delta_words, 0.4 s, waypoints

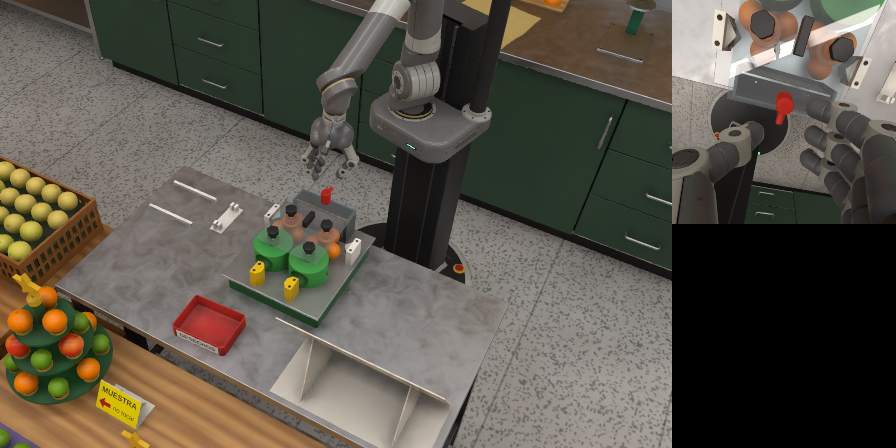R 30 1282 1451, -4 100 0, -96 -4 28, 41, tips 0 -33 175, 30 30 178, 0 31 178, -30 30 178. Base. Camera 1572, 3 72 70, 100 -4 0

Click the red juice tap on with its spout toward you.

R right 2 up 44 away 6 tipright 2 close 1t500500500i500500500m500500500r500501500
